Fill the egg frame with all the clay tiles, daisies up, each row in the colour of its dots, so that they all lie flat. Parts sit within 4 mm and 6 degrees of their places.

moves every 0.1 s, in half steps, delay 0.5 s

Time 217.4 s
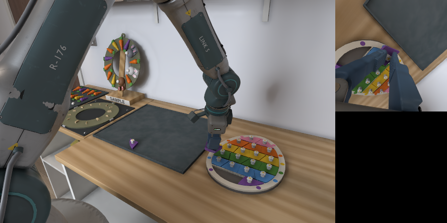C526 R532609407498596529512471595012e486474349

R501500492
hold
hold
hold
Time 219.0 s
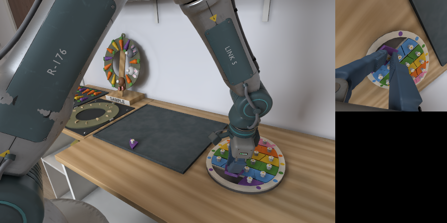C526 R541613386497596527512473596011e492475340

R500506500
R502502502
R504500502502500500500
R502502502513500493500
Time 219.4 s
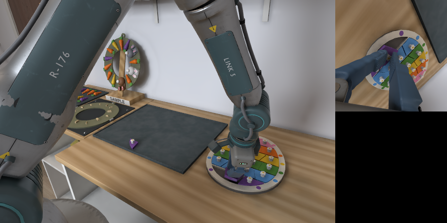C526 R542616386498593536514465593011e495476339

R500502498521500486500
R500504496515500486500
R500506496505500493510
R500504496500500498506
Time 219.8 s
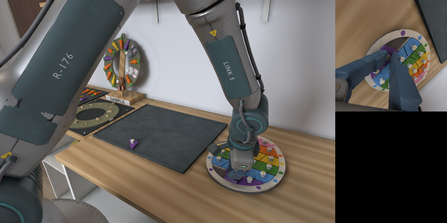C526 R542618386499594535514465593011e496477340

hold
hold
hold
hold
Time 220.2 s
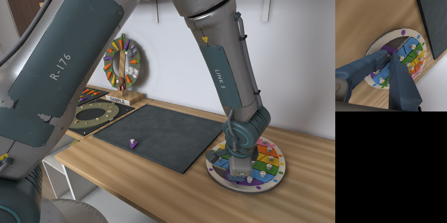C526 R542618386506589545512454588011e497477338

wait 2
R498500498
R498482498
R494466501500498500500
R481460510500484500500
R462470520498466500500
R441478534498442500500
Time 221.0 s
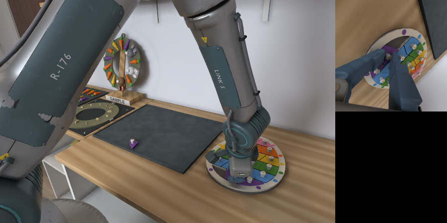C526 R542619386506589545511455589017e497477338

R424482544498426500500
R417486549498418500500
R415490549496418498500
R417494549498418498500
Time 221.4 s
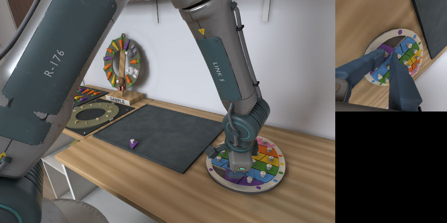C526 R541614387504589545508455589017e493474336

R418496547498416498500
R418498545498416500500
R418498545498418498500
R418498545500418498500
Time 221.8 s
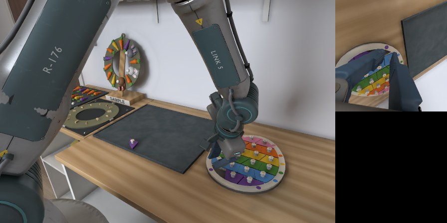C526 R527610395484590540466457584017e490473341

R420498544500418498500
R422498544500418498500
R424500544500418498500
R424498544502418498500
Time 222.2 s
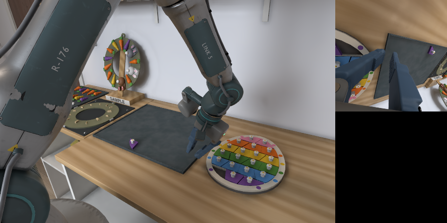C526 R511610404466591523424459551017e487476351

R424500544502420498500
R424500544502420498500
R426504544502418498500
R428506546502418498500
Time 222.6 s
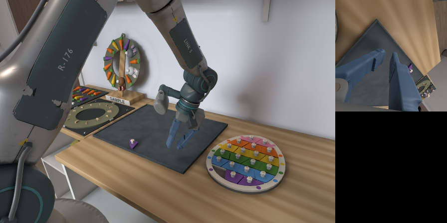C526 R494610414461592500408461501017e480479363

R428510546502420498500
R436514541502428498500
R445516536502440500500
R462512524502460500500
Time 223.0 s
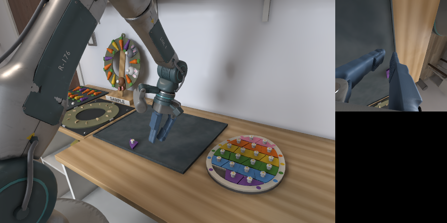C526 R479610423469593480422463449017e469483375

R477510514502476500500
R488504505502488500500
hold
hold
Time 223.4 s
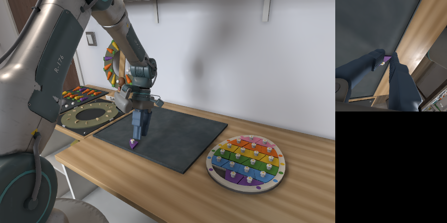C526 R465613432486593467462464415017e456488385

hold
hold
R497510492
R497522488502498502500
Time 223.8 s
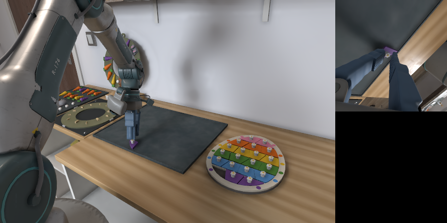C526 R459616436493594465481465408017e451491388

R497524490
R500514496
R500506498
R500500498500500500492
hold
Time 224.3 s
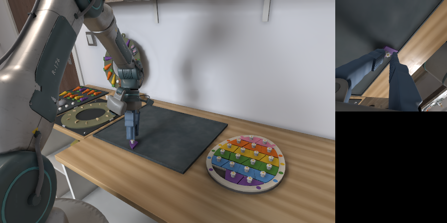C526 R459616436493594466481465408017e451491388

hold
hold
R498494498
R498478498500500500495
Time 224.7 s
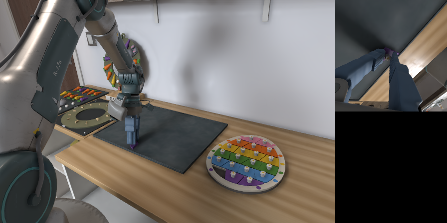C526 R459620435493594466482465408017e452492389

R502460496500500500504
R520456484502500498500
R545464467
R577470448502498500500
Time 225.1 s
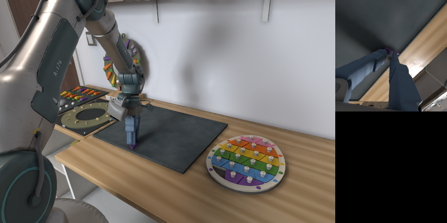C526 R459620435492594466482465408013e452493389

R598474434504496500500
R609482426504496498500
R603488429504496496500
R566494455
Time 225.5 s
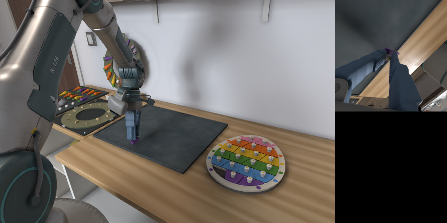C526 R462614433493594467482466408014e452489386

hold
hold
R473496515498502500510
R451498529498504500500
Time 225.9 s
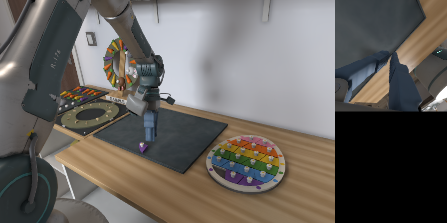C526 R482609421494595469484469406007e461482377

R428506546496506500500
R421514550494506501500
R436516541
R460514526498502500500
